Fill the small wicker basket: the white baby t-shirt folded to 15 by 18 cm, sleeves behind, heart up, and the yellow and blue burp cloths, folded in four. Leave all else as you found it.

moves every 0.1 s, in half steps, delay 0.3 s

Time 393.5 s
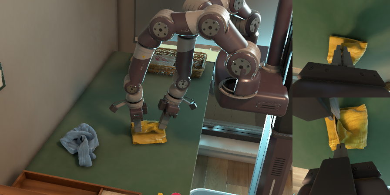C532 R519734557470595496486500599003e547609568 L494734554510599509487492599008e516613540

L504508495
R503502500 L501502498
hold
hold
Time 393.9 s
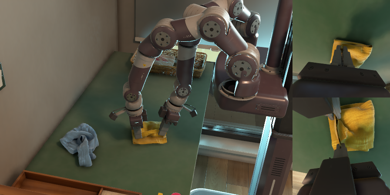C532 R519739554469595497485498599003e547615564 L494739551512599511487491599008e517619536

hold
hold
L503498502
R500498503 L502498504
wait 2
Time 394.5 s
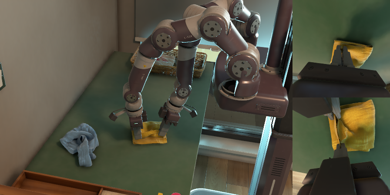C532 R519739554469595497485498599003e547616564 L494739550511599511486491599008e518620535

hold
R503498502500500500527 L502498501500500500522
hold
hold
hold
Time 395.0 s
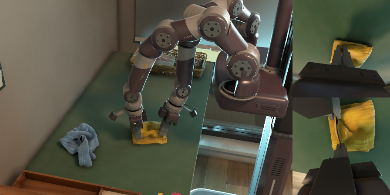C532 R519739554469595497485498599003e547616564 L494739551511599511486491599008e518620536

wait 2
R504496495500500500484 L502496497499498502484
R503494490500500500505 L501494491498496503508
R502486487 L499490484495490504500
R503474485497498500506e501492496 L497480480494486505503e515486489
R504460488494496495500e502466511 L500466483494482505500
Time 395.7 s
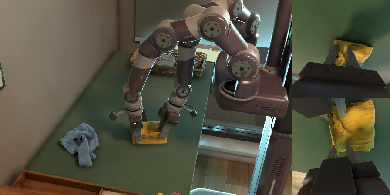C532 R519739554469595497485498599030e547615564 L494739551511599511486491599030e518620535

R503450492491494491500 L505452486492480504500
R501452498493492490500 L505448486493480503500
R500462503497488490500 L499448484493480503500
R497470508501478491500 L492454477494478501500
